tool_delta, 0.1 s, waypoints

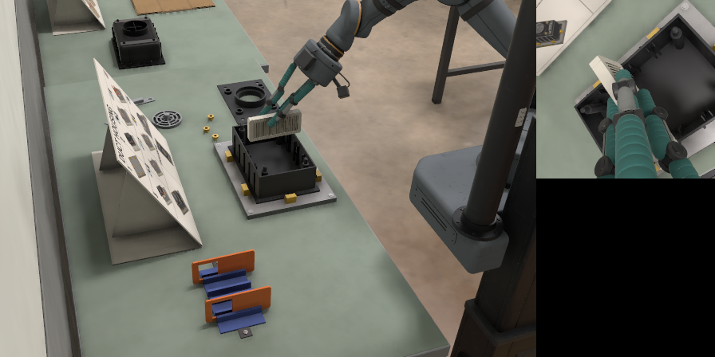R 24 836 1312, -62 75 -20, -32 -1 95, 21. Base. Camera 998, 1 61 79, 100 -2 0

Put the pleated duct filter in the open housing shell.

R470498539501501500491 B499500500
